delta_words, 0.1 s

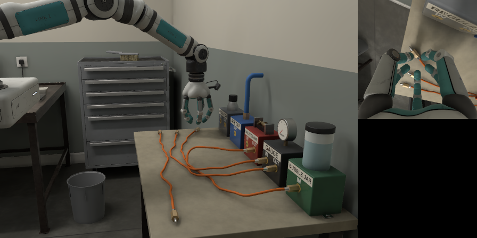R 68 329 1239, 1 100 3, -41 3 -91, 37, tips 0 -27 147, 26 -8 147, 16 21 147, -16 21 147, -25 -8 146. Base. Camera 384, 0 26 97, 100 0 0

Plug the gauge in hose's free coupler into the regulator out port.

R right 2 down 23 away 4 tipaway 0 close 1t500500500i499500500m500500500r500500500l500500500 B500500500
